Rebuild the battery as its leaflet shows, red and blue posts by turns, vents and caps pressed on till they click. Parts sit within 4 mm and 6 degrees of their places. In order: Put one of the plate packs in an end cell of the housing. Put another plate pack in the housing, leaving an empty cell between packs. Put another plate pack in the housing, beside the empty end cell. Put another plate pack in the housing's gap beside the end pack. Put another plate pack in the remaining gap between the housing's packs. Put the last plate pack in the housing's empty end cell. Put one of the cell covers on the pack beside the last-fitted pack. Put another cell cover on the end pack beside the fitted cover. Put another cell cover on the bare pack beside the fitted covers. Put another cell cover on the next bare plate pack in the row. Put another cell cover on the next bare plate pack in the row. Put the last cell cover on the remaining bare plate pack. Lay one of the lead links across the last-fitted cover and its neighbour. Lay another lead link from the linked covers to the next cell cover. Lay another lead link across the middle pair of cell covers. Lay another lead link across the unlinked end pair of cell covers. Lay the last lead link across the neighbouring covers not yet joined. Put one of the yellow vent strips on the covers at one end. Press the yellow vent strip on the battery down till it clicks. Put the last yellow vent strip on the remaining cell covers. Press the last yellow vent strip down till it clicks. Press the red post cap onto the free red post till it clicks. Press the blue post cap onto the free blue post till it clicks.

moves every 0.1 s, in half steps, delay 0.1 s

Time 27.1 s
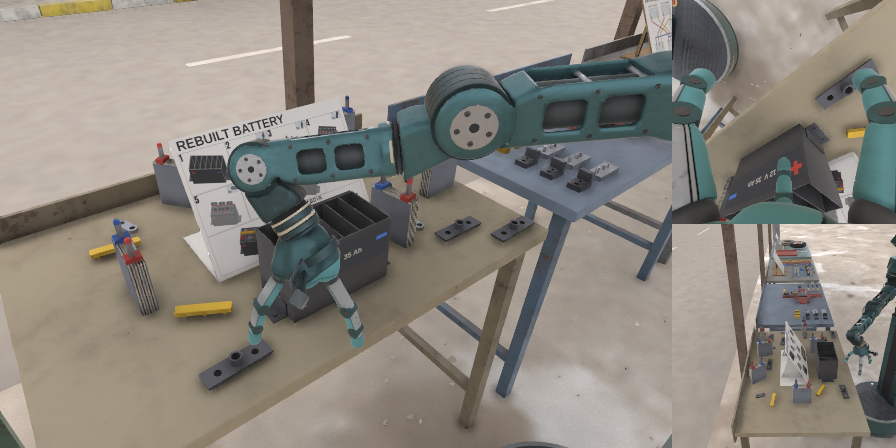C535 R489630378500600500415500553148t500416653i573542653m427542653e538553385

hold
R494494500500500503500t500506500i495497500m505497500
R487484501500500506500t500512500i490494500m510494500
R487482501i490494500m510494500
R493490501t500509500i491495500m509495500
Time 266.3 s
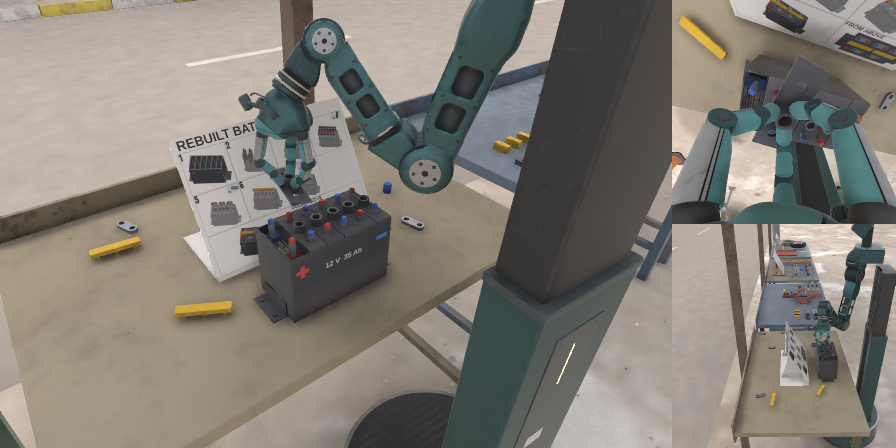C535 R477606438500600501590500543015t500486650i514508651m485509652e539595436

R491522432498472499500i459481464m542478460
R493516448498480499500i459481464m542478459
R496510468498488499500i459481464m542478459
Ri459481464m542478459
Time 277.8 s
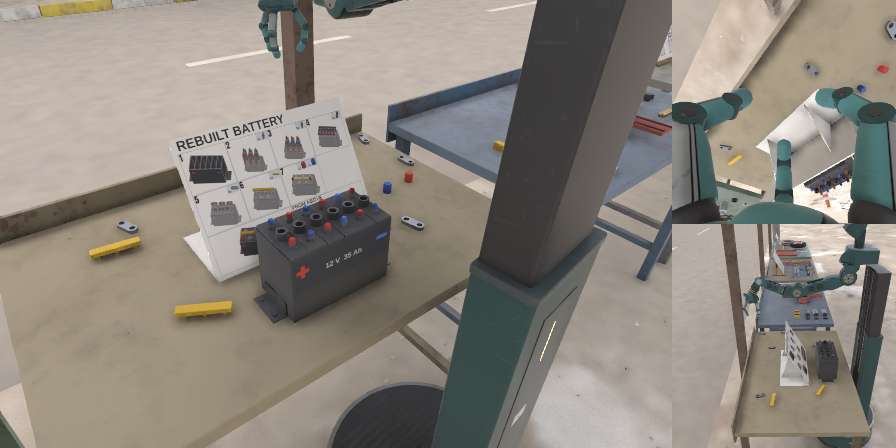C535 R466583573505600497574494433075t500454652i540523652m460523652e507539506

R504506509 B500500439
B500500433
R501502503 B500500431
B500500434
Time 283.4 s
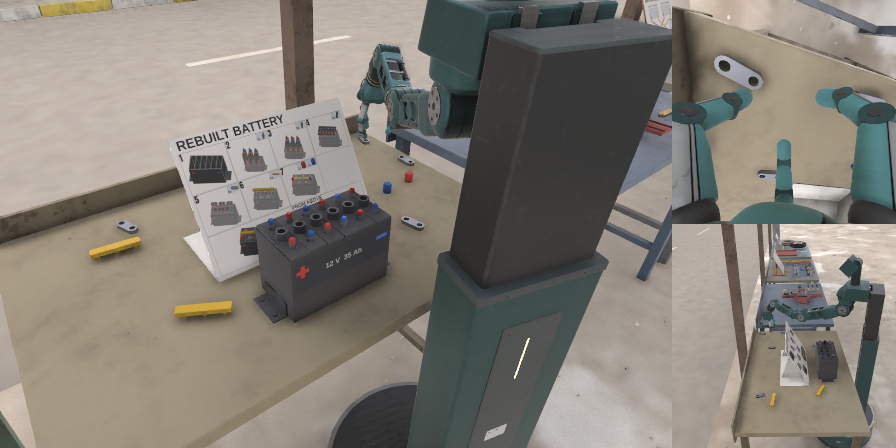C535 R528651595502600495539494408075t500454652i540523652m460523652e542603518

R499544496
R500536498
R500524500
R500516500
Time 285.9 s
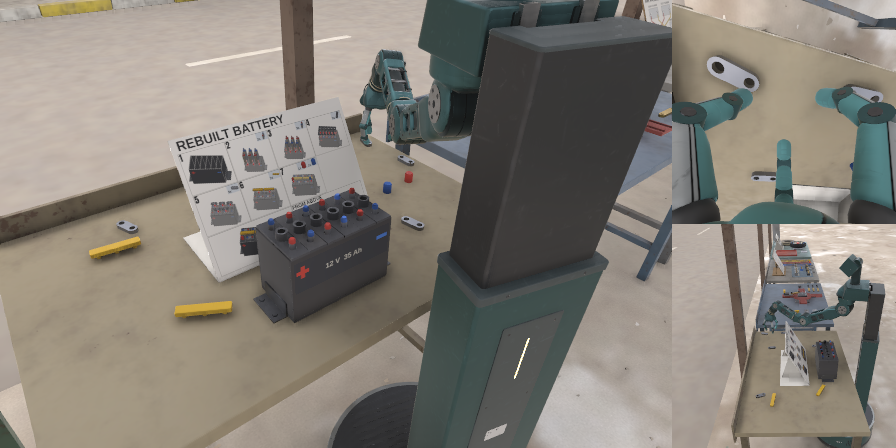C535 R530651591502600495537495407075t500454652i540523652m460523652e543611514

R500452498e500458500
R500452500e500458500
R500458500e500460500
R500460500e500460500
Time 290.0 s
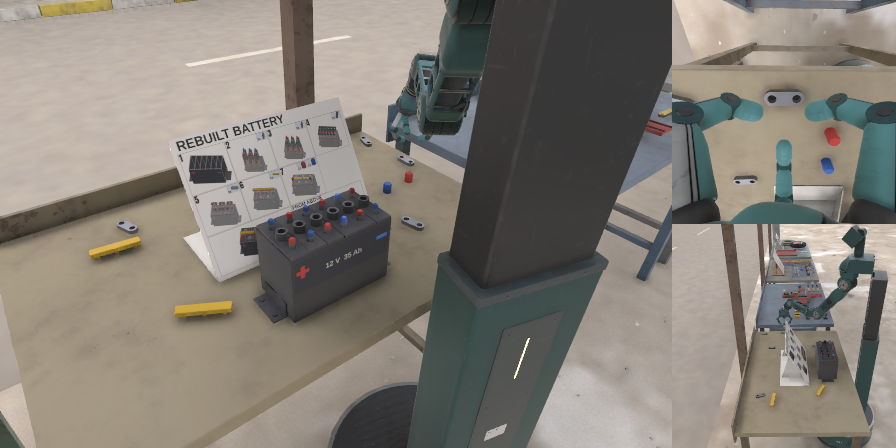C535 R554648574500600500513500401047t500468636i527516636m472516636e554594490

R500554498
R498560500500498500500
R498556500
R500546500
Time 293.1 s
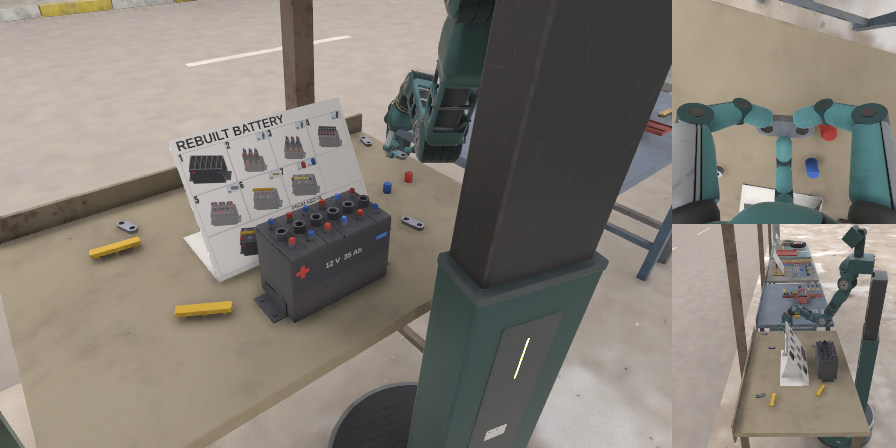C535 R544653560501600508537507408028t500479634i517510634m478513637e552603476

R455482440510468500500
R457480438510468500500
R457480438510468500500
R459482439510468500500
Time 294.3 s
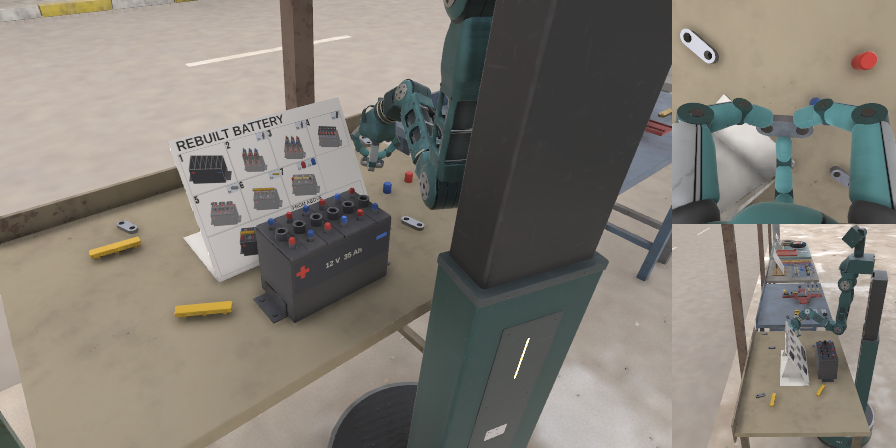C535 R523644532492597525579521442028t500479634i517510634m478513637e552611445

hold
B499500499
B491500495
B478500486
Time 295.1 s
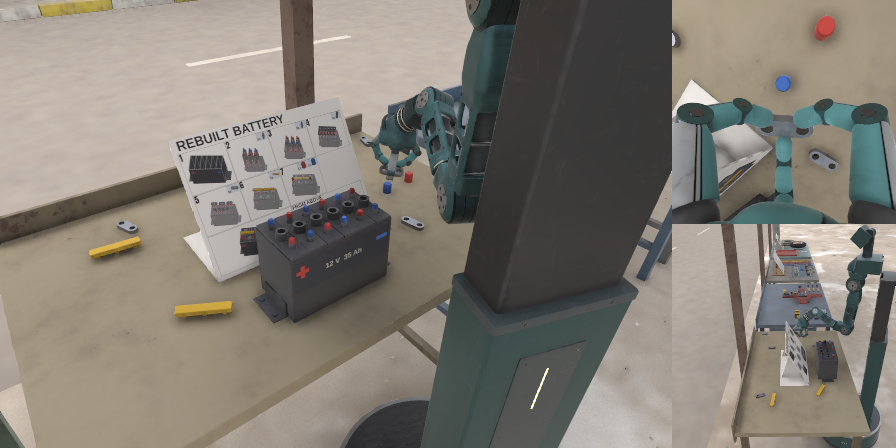C535 R538644518494597525574521436028t500479634i517510634m478513637e558611432

B448502467
B458501475
B471501483
R496502508 B487500491
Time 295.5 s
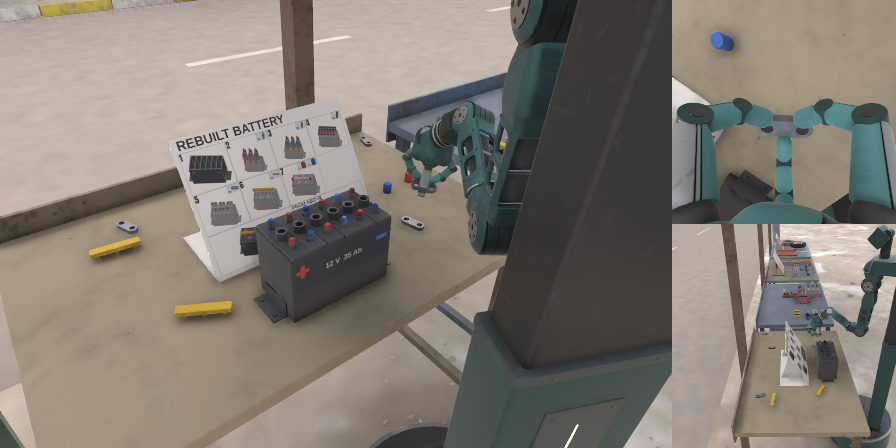C535 R554644499496597526568522430028t500479634i517510634m478513637e566611411

B502500489
B514500475
R500504508 B521499456
R502502504 B525499446
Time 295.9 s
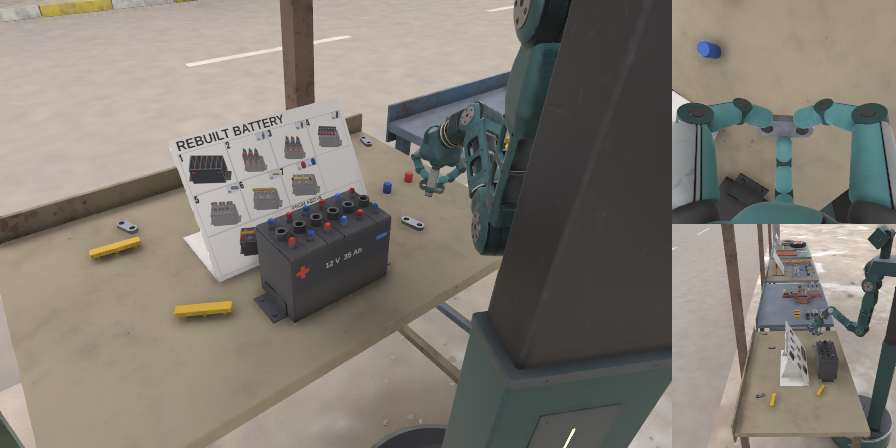C535 R559644502498597526564521426028t500479634i517510634m478513637e568611410

R504500500 B524499448
B519499459
B510500477
hold
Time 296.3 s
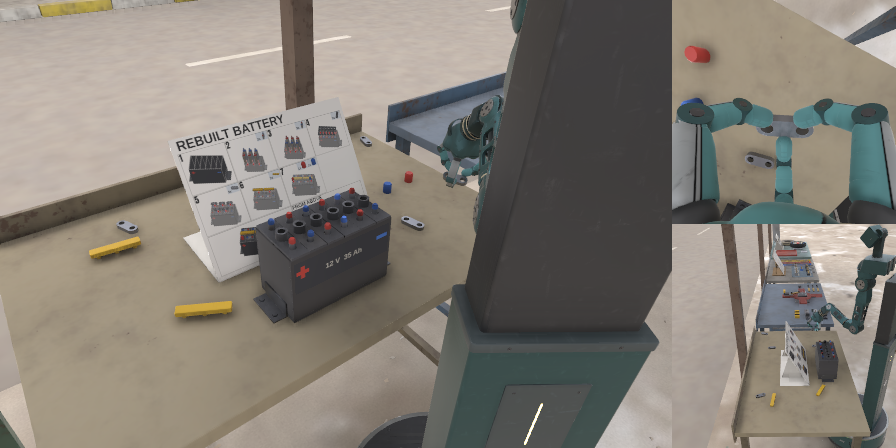C535 R576645512501597525553521418028t500479634i517510634m478513637e570611420

R495496495
hold
hold
hold
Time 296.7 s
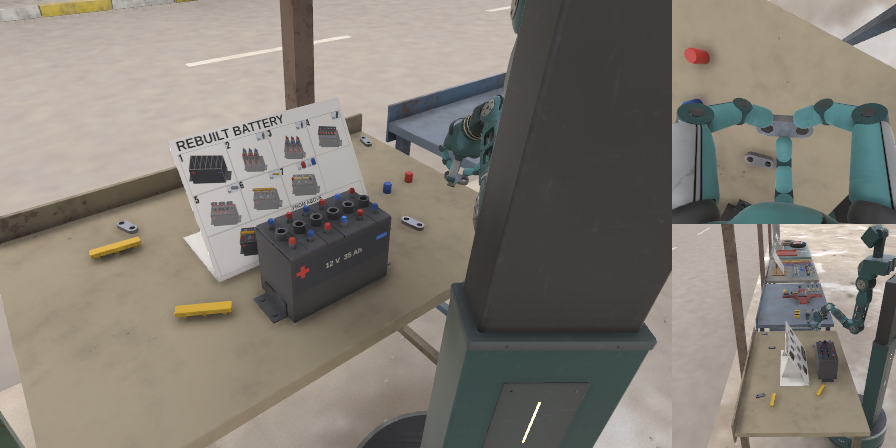C535 R575644511502597526553521418028t500479634i517510634m478513637e571611421

hold
hold
hold
R488494492500496500500
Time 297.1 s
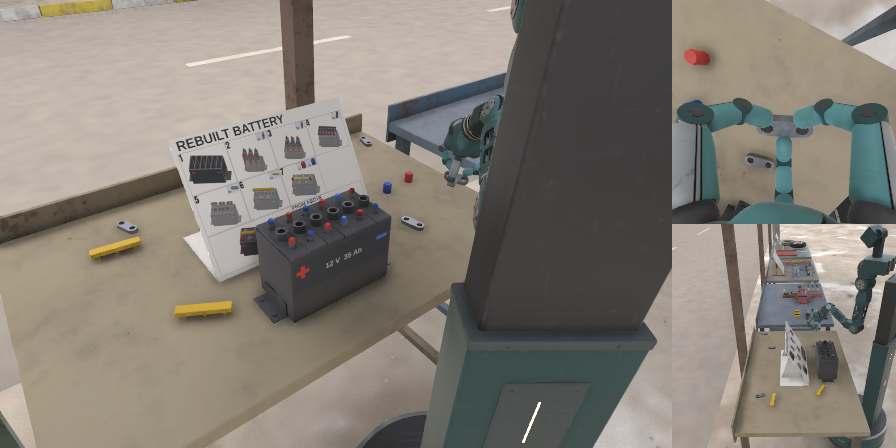C535 R575644512501597526553521418028t500479634i517510634m478513637e571611420

R475488484500492500500
R459482474498488500500
R445476465498484500500
R430468455496478501500
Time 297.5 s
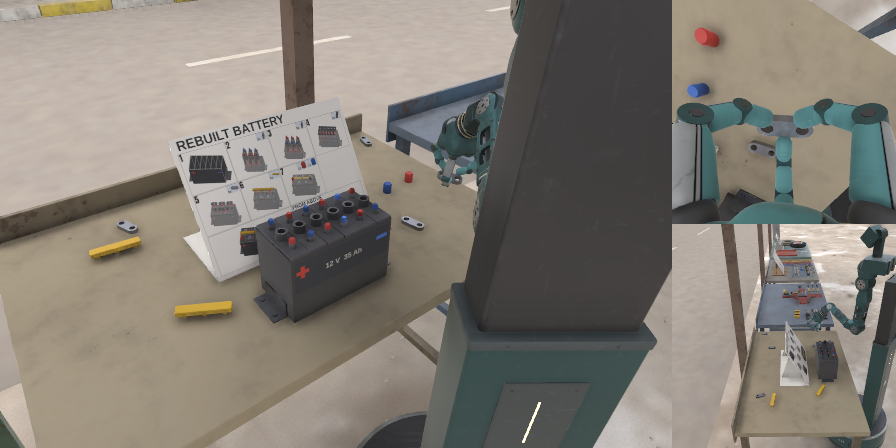C535 R569641508500597525558521421028t500479634i517510634m478513637e570611418

R418462447496474501500
R414460446496474499500
R414462446494474499500
R414462446494472501500
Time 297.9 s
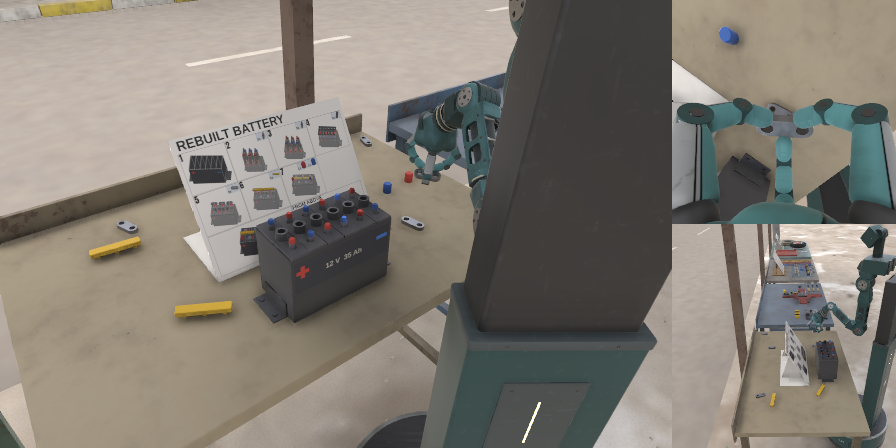C535 R551633496497597522572518433028t500479634i517510634m478513637e569611414

R413462444492472501500
R413462444492472499500
R411462444494472499500
R413464442491472497500
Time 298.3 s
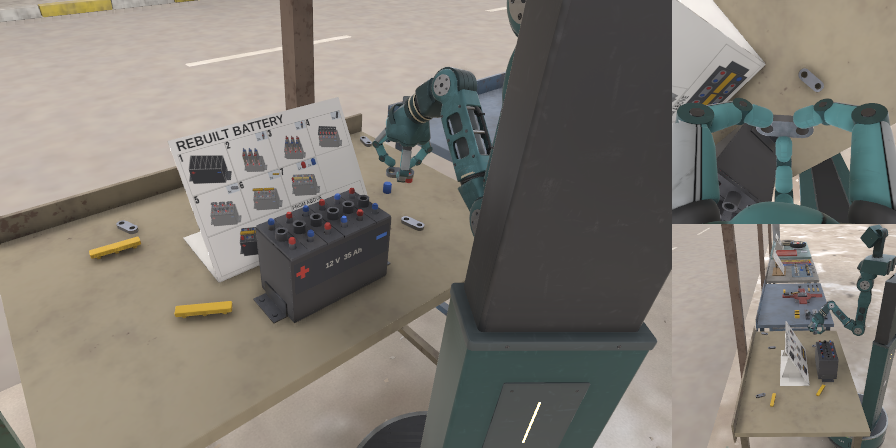C535 R533626484494598517584515448028t500479634i517510634m478513637e569611415

R413464442491472497500
R413468442491474497500
R412472438491474497500
R412478436493472497500
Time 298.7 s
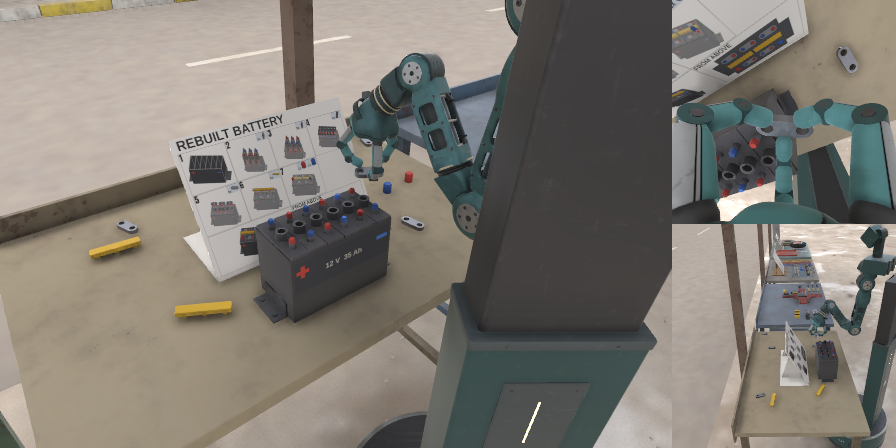C535 R514619471494599511593510465028t500479634i517510634m478513637e564611422

R413484431493472497500
R413490429493472497500
R415496429493472497500
R415500429493472495500
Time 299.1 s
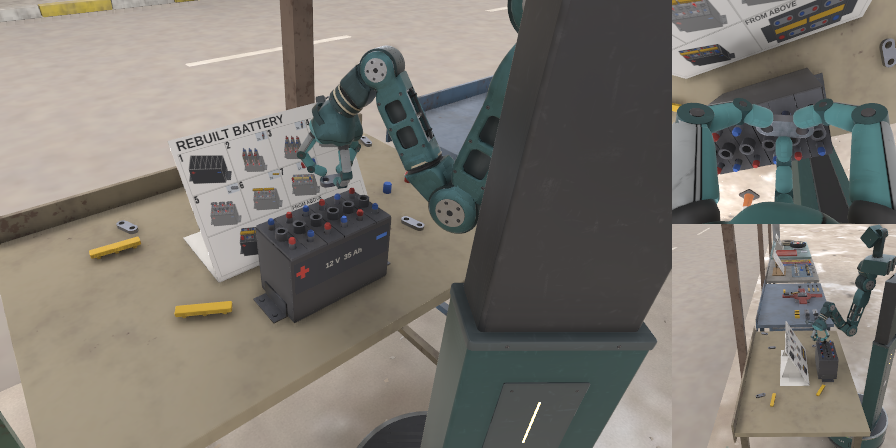C535 R496616456495600506599506485028t500479634i517510634m478513637e554609426

R417500429493474495500
R422500432495476497500
R431502439495478497500
R447502452498482498500
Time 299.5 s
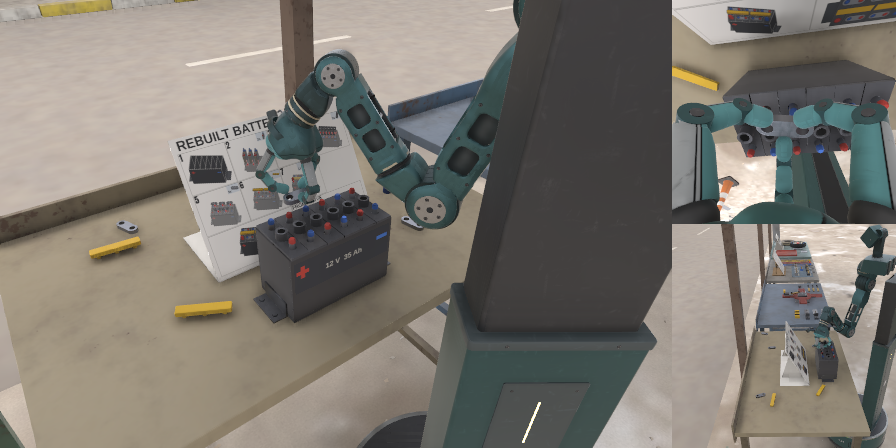C535 R479616441499600502600501503028t500479634i517510634m478513637e542606425

R462500466498486498500
R481500483
hold
R500500500
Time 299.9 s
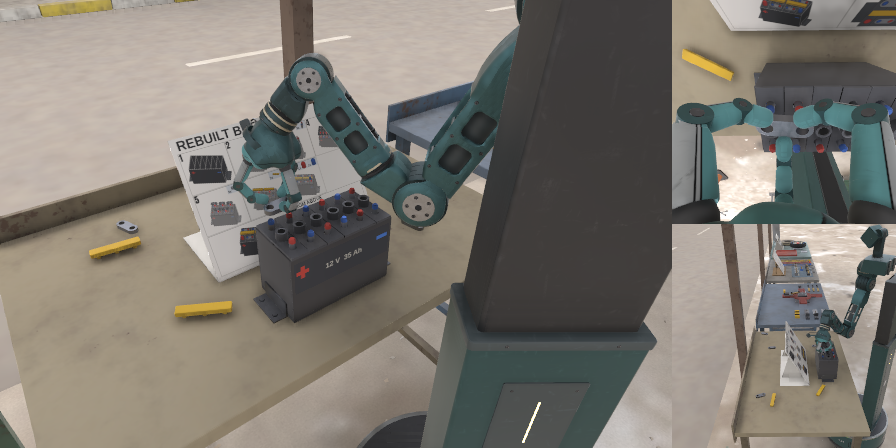C535 R472617435501600501599499511028t500479634i517510634m478513637e536604424

hold
hold
R500500500498492500500
R502500498496486501500
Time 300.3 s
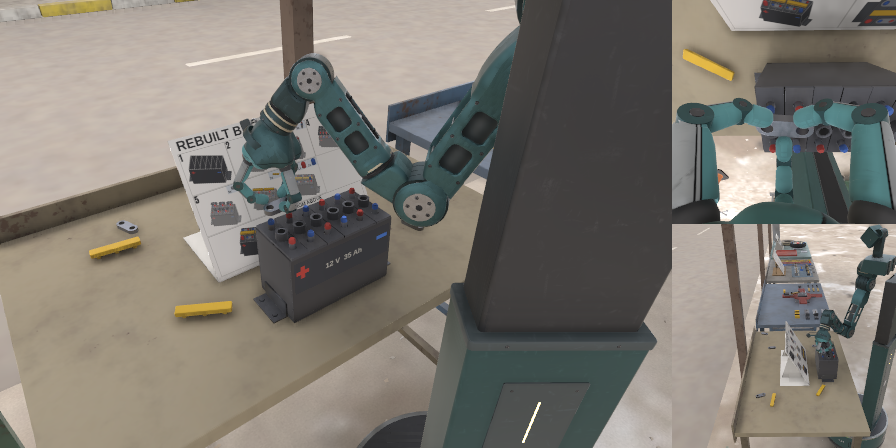C535 R472617435500600500599500512028t500479634i517510634m478513637e536604424

R502506498496488499500
R502514500496492499500
R500518500
R500518500500498500500
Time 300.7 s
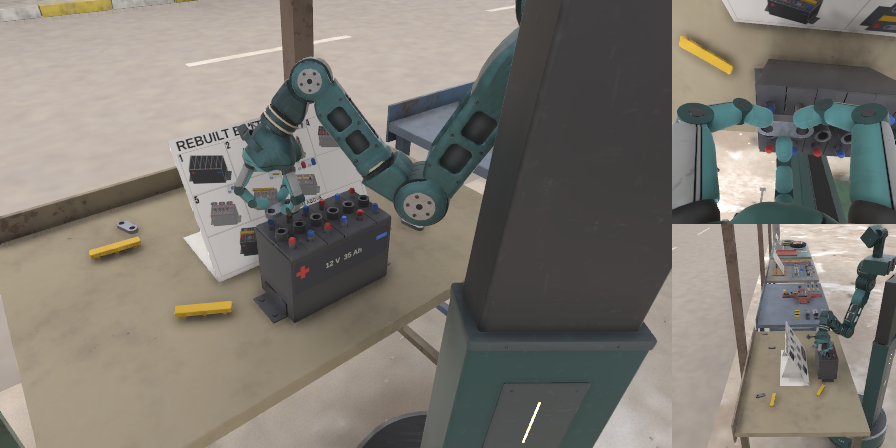C535 R473619435501600497598500520028t500479634i517510634m478513637e537604425

R500516498
R500514498
R500514500
R500518500
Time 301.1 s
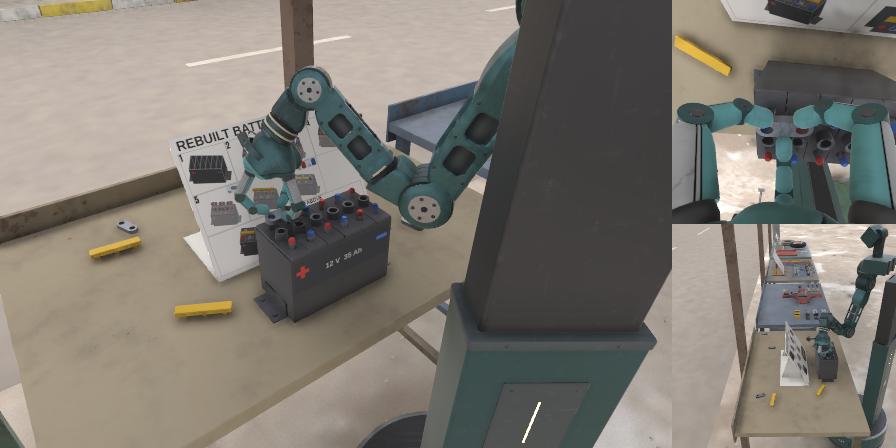C535 R472622434501600498598500521028t500479633i517510633m477513637e539605424

R500522500
R500524498
R500524498
R500526498
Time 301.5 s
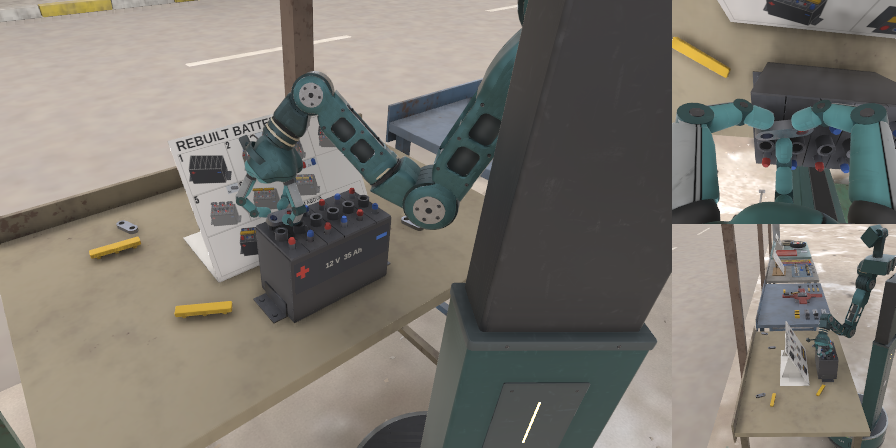C535 R473624435500600497598501521027t500480633i516509631m476514635e540606424

R498524498
Ri498499502
hold
hold
R500510498
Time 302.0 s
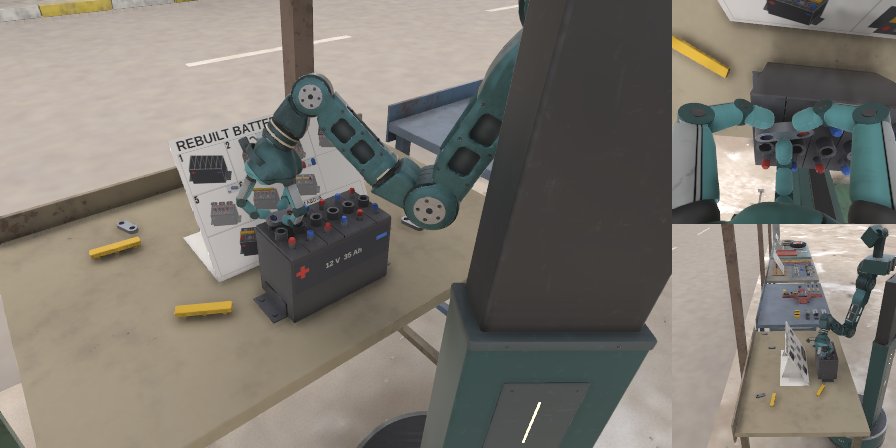C535 R472625435500600497598501521028t500480633i516509630m476514634e540606424

R500498498
R500480498
R500462498
R500460498i497498499
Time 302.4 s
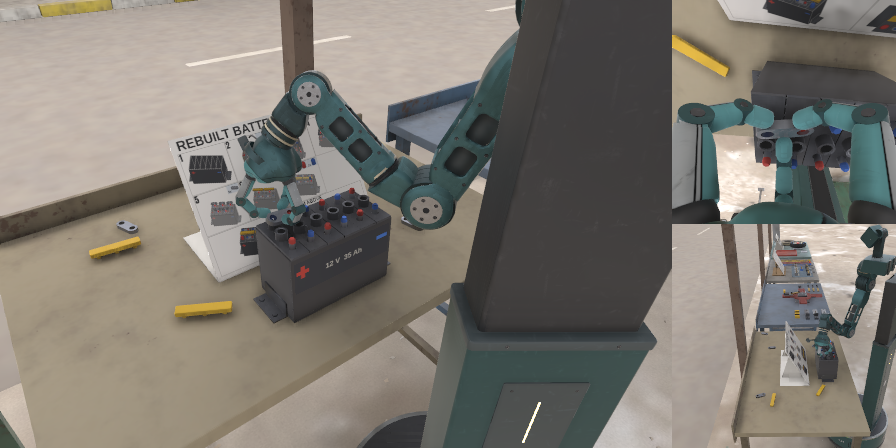C535 R472623435501600497598499521027t500479634i516509633m477513636e539605424

R502470500
R502484500
hold
hold
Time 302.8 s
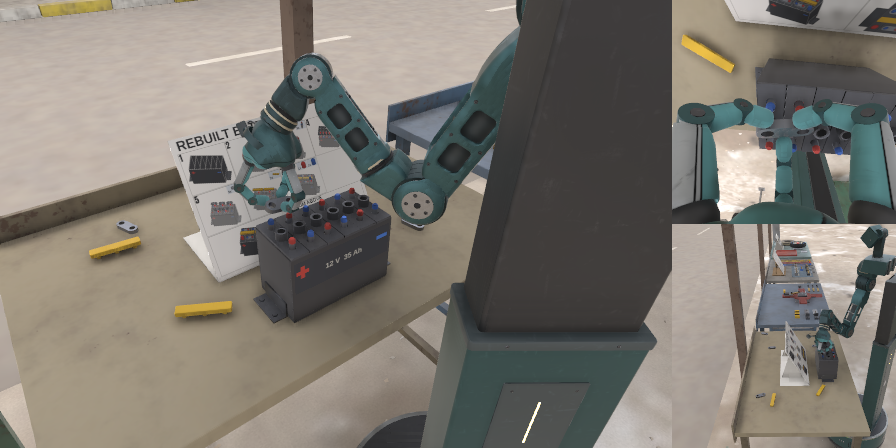C535 R473617434501600497598500521027t500479634i516509633m477513637e536604425

R509496507500504500500
R523492516500510500500
R541490528500518500500m510494494
R557490539500524500500
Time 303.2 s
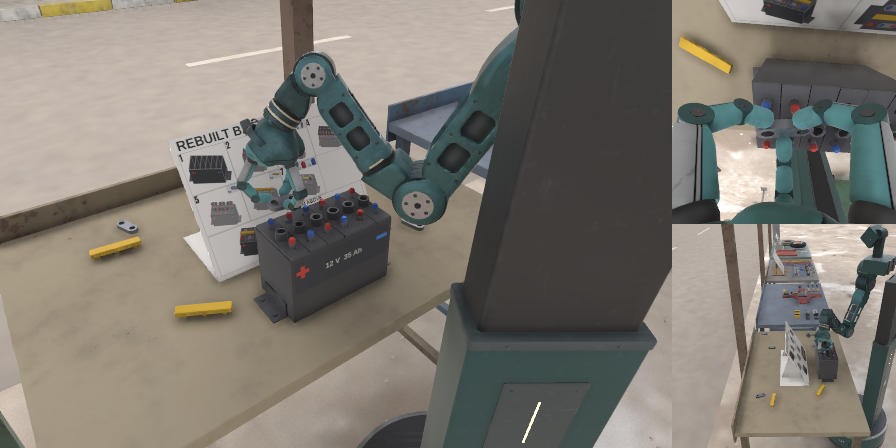C535 R475616436501600497598500517027t500479634i516509633m477513637e537604426

R573492551500528500500
R583496559500532498500
R588500562500534498500i497498498
R588502562502534498500i497498498
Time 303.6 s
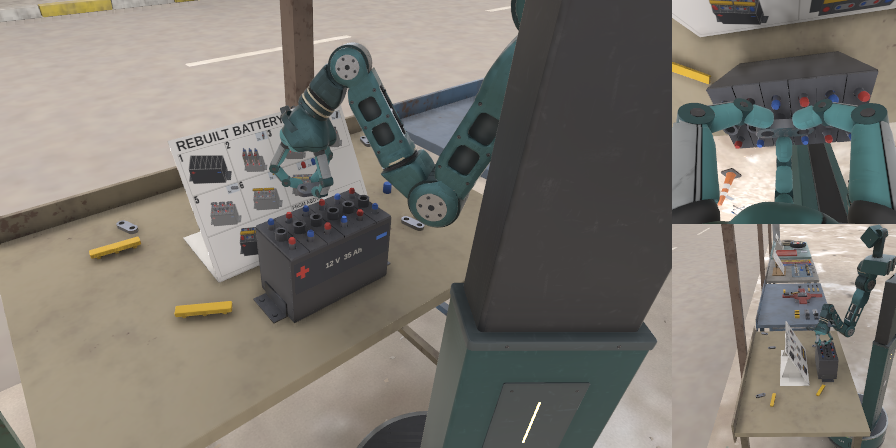C535 R489615446500600497600500497027t500479634i516509633m477513637e545607427

R586506563502534498500i497498498
R586510563502534498500i497498498
R588514562502534498500
R588518562502534498500
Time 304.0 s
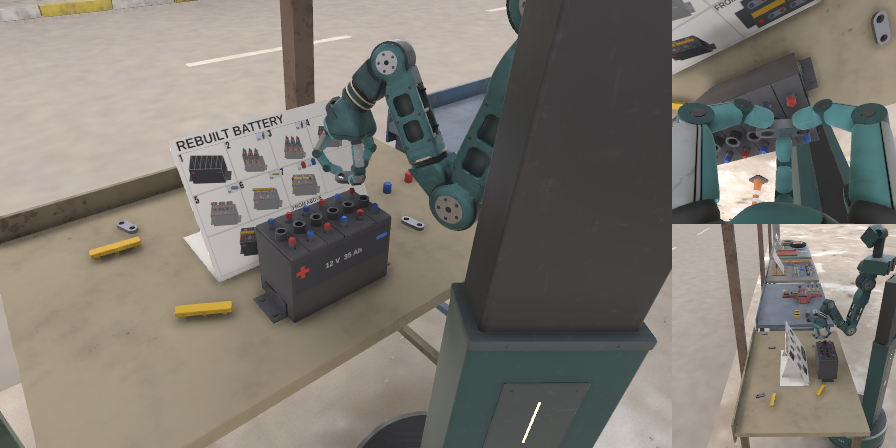C535 R508616460499600497596500472027t500479634i516509633m477513637e556609428

R587524560502536498500
R587528558502536498500i497497499
R587530556502536498500
R587530556504536497500
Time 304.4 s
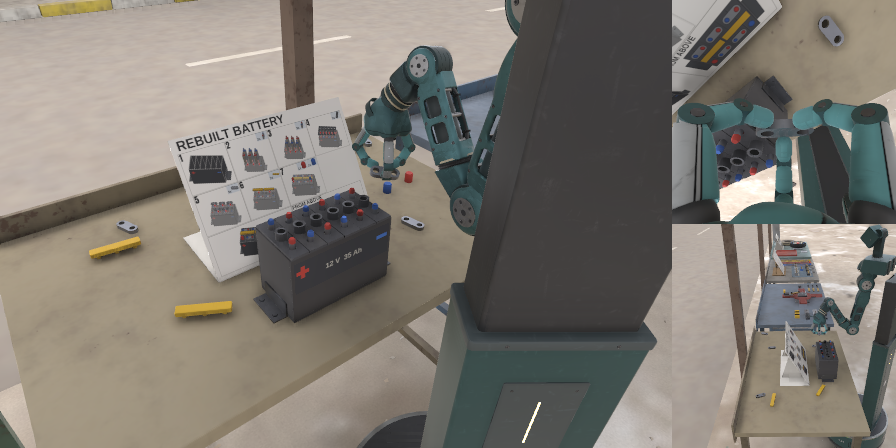C535 R527621472499600497585499448027t500479634i516509633m477513637e564611425

R587530556504536497500i497497498
R587530556502536498500i497497498
R587532556502536498500i497497498
R587532558502536498500i497497498
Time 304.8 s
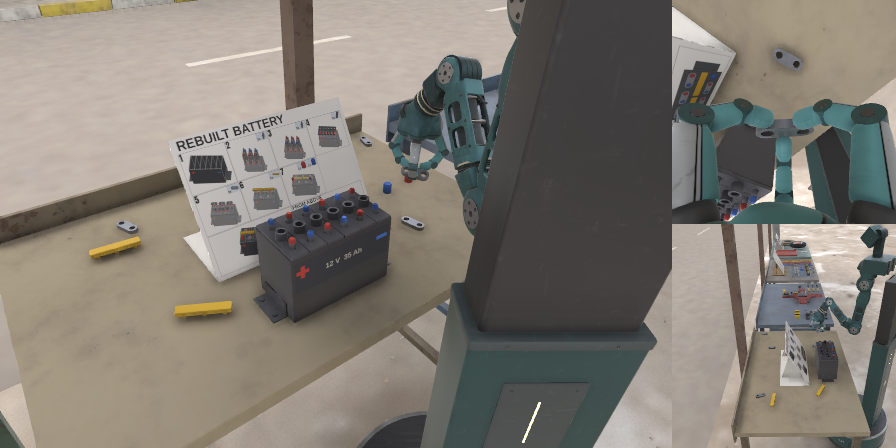C535 R545627484499600498568499427027t500479634i516509633m477513637e568611422

R589532558502536498500i497497498
R587532556502534498500i497497498
R580530551502532498500i497497498
R570526545502530498500i497497498
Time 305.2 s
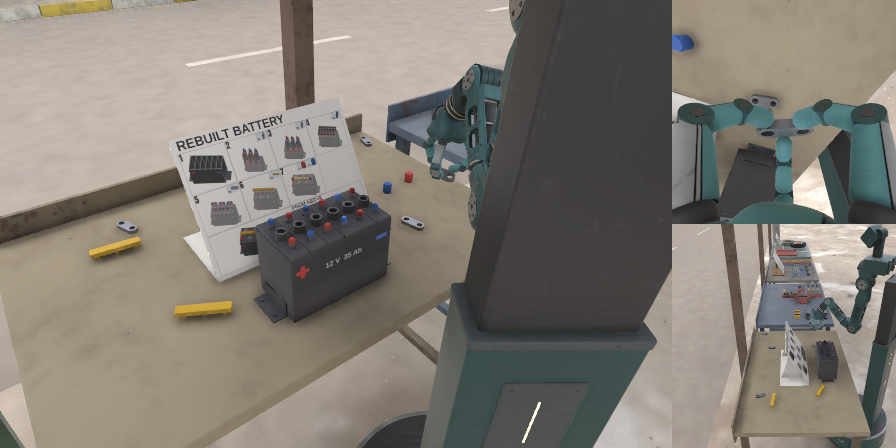C535 R564634496499600499547499412027t500479634i516509633m477513637e570611425

R557520535502524498500t500500501i497497498
R539514526502516498500i497497498
R521508515502508498500i497497498
Rt500500499i497497498
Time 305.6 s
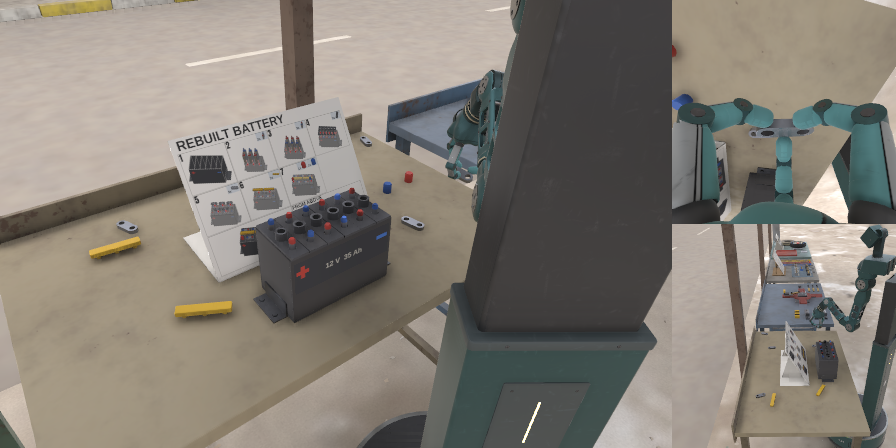C535 R576639504500600499530499405028t500479635i516509633m477513637e572610429

Ri497497498
Ri497497498
Ri497497498 B499500501
Rt500501500i497497498 B494500511
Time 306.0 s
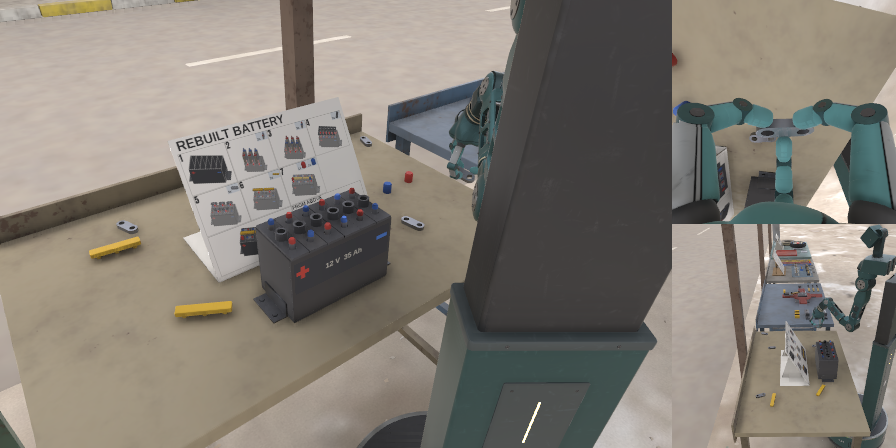C535 R577639505500600500529500404028t500479634i517510633m477513637e572610429

Ri497497498 B486500529
R497498496i497497498 B479499546
Ri497496498 B475499555
R497496494i497496498 B476499550
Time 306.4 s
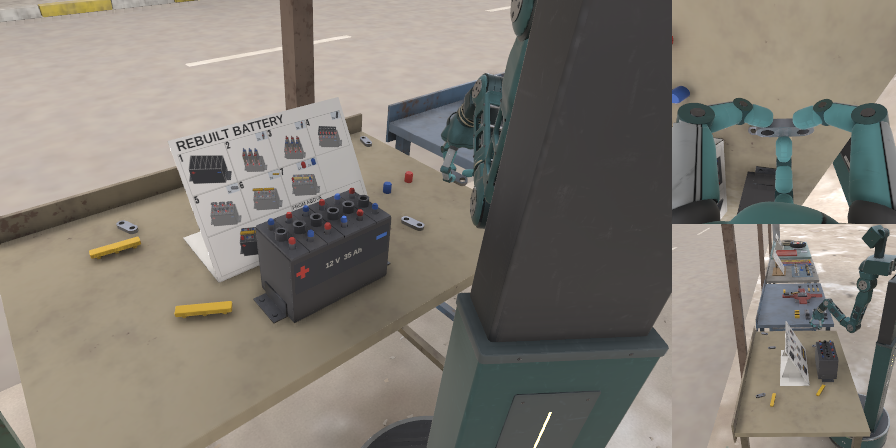C535 R570639500500600499536499407028t500479635i517510633m477513637e570610424

Ri497496498 B483499537
Ri497496498 B494500519
Ri497496498 B509500510
R502504510i497496498 B524500514
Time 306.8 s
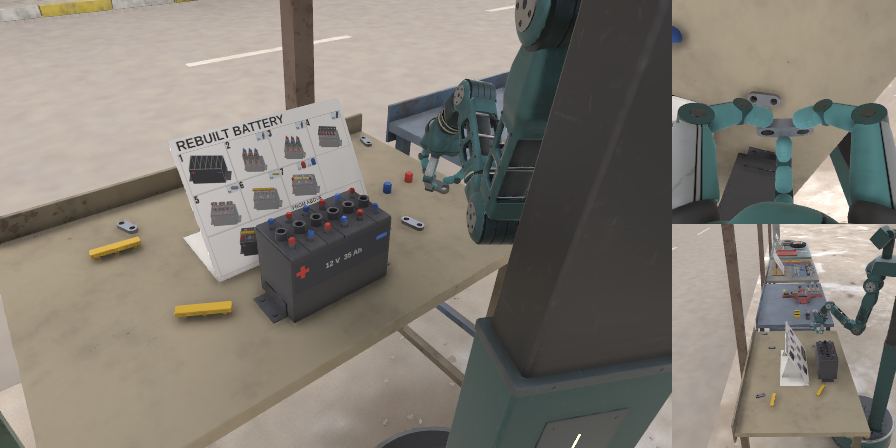C535 R558638491501600500546500411028t500479635i517510633m477513637e567610417

Ri497496498 B539500524
Ri497496498 B549501534
Ri497496498 B555501540
Ri497496498 B556501541
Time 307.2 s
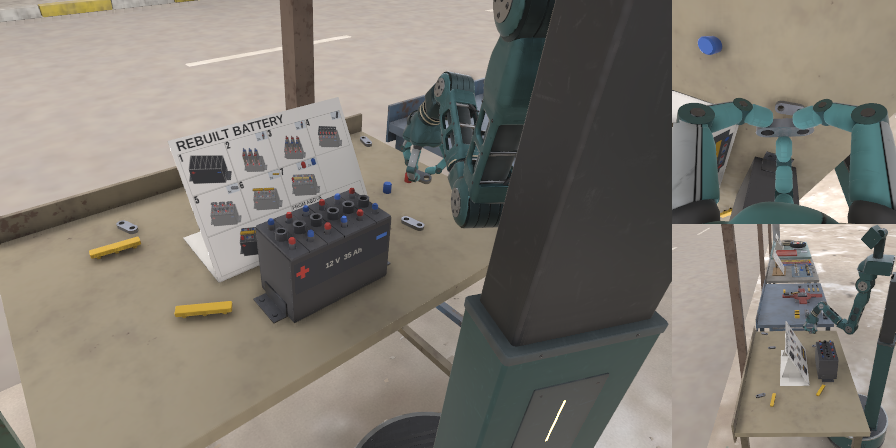C535 R547639505500600500552500415028t500479635i517510633m477513637e561610431

Ri497496498 B552501538
Ri497496498 B542501533
Ri497496498 B528500523
Rt500501499i498496498m509494494 B513500510
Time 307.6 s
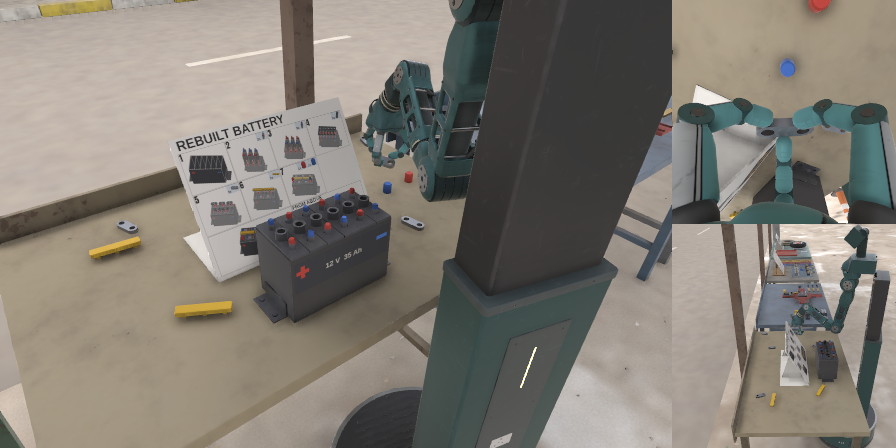C535 R528639524501600499561499421027t500479635i516509633m477513637e550610451

Ri498496498m509494494
Ri498496498m509494494
Ri498496498m509494494
Ri498496498m509494494
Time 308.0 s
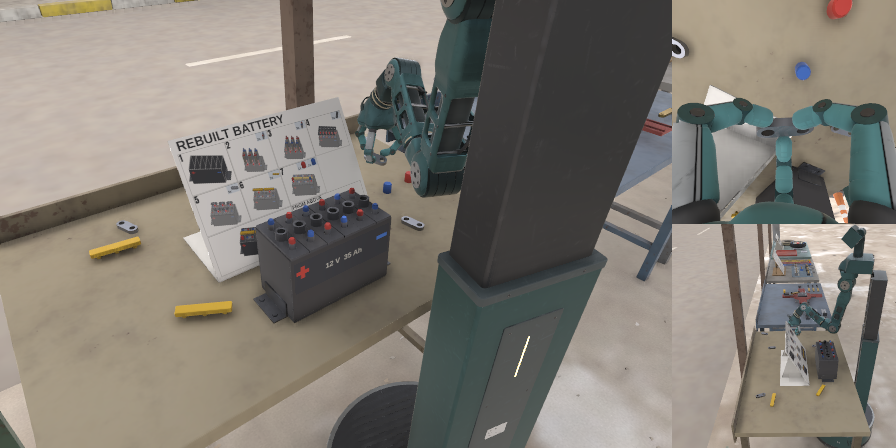C535 R525639525501600500563500422027t500479635i516509633m477513637e549610454

Ri498496498m509494494
Ri498496498m509494494
Ri498496498m509494494
Ri498496498m509494494
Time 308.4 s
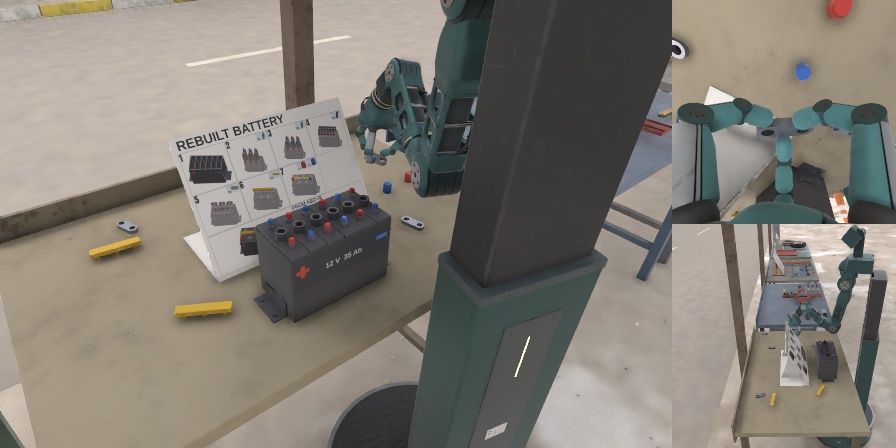C535 R525639526501600500563499422027t500479635i516509633m477513637e549610454

Ri498496498m509494494
R500500502i498496498m509494494
R506504511500504500500i498496498m509494494
R514506521500508500500i498496498m509494494
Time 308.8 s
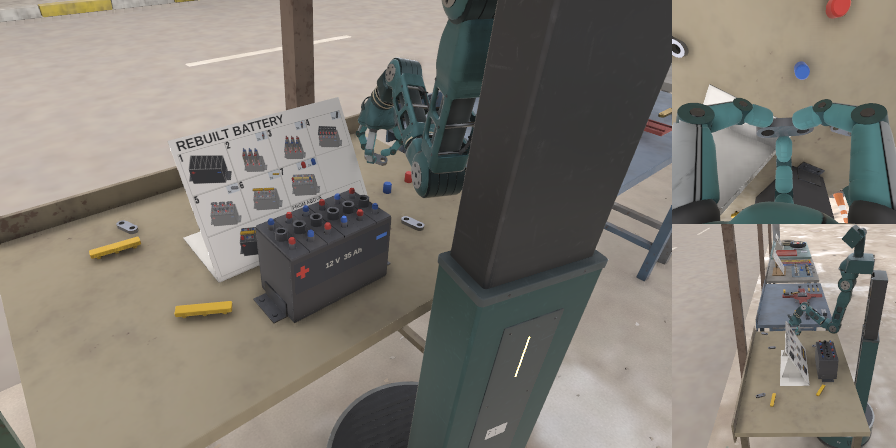C535 R525639525500600500563500422027t500479635i516509633m477513637e549610454

R522510538500512500500i498496498m509494494
R532514552500516500500i498496498m509494494
R542520569500522500500i498496499m508494494
R548524580500526500500i498496499m508494494
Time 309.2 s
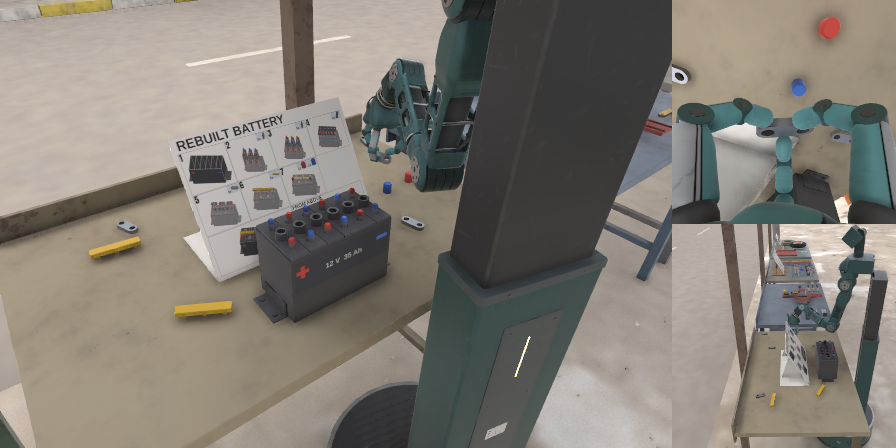C535 R530641533500600500556499417027t500479635i516509633m477513637e549609459

R550526587502528500500i498496499m508494494
R550526587502528500500i498495498m508494494
R551524585502528498500i498495498m508494494
R551524583502528498500i498495498m508494494
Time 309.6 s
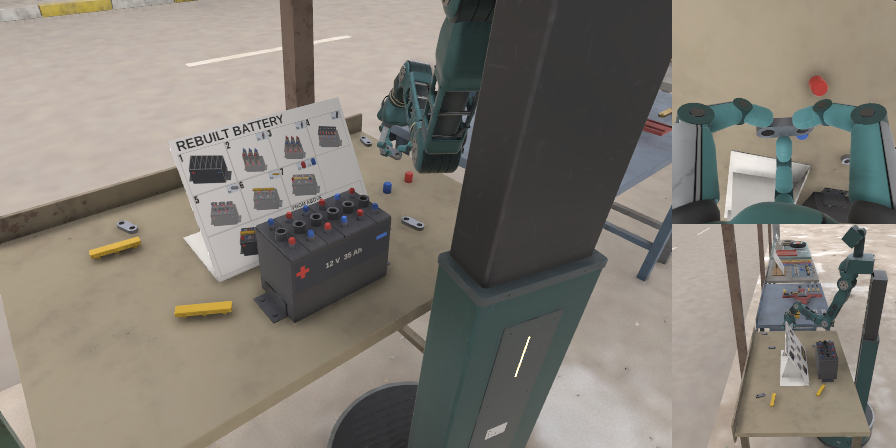C535 R540647551500600499538499408027t500479635i516509633m477513637e550605471

R548522578502526500500i498495498m508494494
R542520571502524500500i498495498m508494494
R533516556502520498500i498495498m508494495
R524512540502514498500t500502499i498495498m508494495
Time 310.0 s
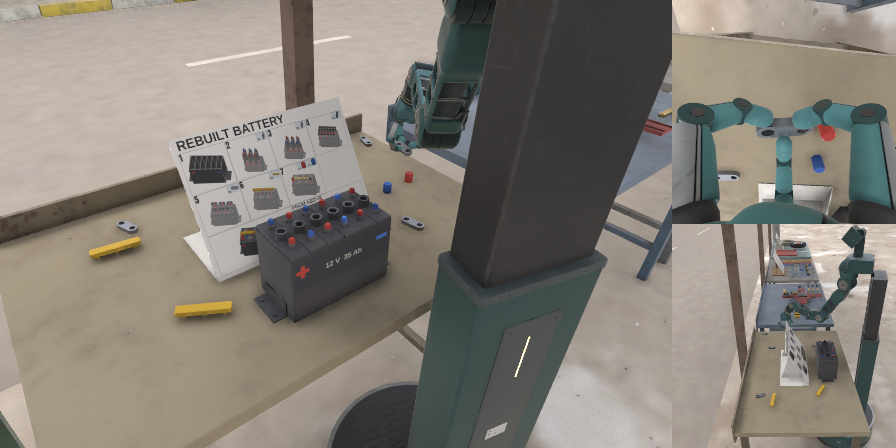C535 R551652568499600499519499402027t500479635i516509633m477513637e553598485

R514504521i498495498m508494495
R505500507i499495498m508494495
Ri499495498m508494495
Ri499495499m508494495
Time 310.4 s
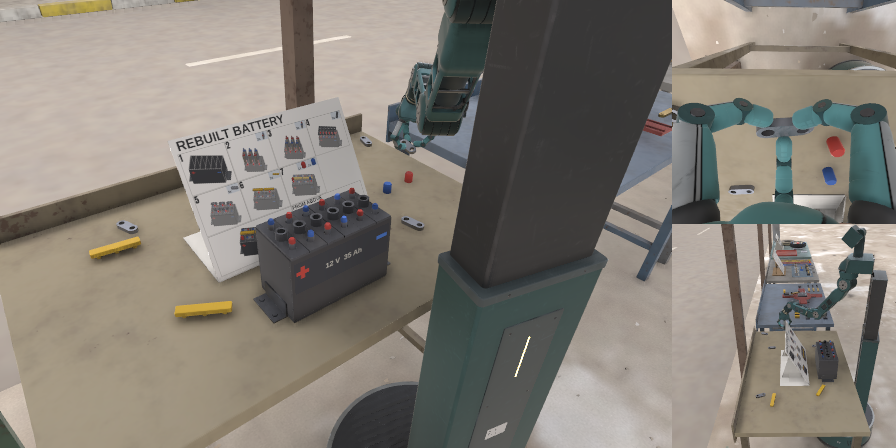C535 R554654574500600500513500401027t500479635i516509633m477513637e554595490

Ri499495499m508494495
Ri499495499m508494495
R498502500i499495498m508494495
R498510500i499495498m508494495
